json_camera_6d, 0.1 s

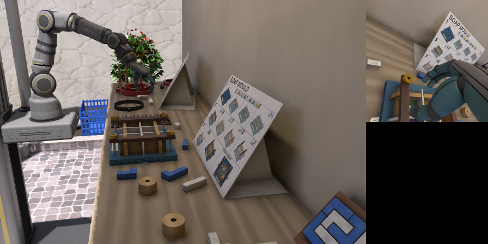R -156 -131 1323, 2 95 32, 90 12 -42, 45, tips 12 11 104, 20 68 105, 5 68 105. Base. Camera 490, 0 -95 -32
{"arm": {"position": [-0.156, -0.131, 1.323], "rotation": [0.432, -0.292, 0.853, 0.902, 0.121, -0.415], "gripper": 0.045, "thumb": [0.012, 0.011, 0.104], "index": [0.020, 0.068, 0.105], "middle": [0.005, 0.068, 0.105]}, "base": [0.000, 0.000, 0.000]}

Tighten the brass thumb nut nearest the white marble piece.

{"arm": {"position": [-0.185, -0.150, 1.323], "rotation": [0.433, -0.289, 0.854, 0.901, 0.129, -0.414], "gripper": 0.045, "thumb": [0.012, 0.010, 0.104], "index": [0.020, 0.069, 0.105], "middle": [0.005, 0.068, 0.105]}, "base": [0.000, 0.000, 0.000]}
